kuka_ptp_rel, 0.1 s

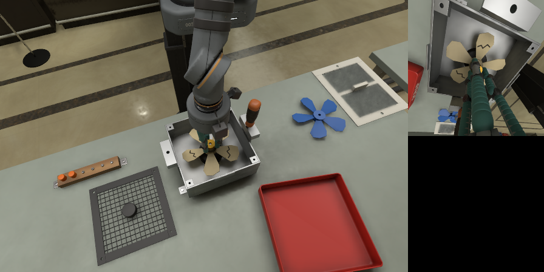R joints -64 89 49 100 -9 36 -18, 484 -20 79, 0 0 -100, -26 -96 0, 28. Torso joints 868. Base. Camera 807 -63 687, -50 4 -86, 15 99 -4

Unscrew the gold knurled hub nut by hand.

PTP_REL {A1 0.93, A2 -0.92, A3 -0.46, A4 1.11, A5 0.31, A6 -0.89, A7 -12.41}
GRIP(23.6)
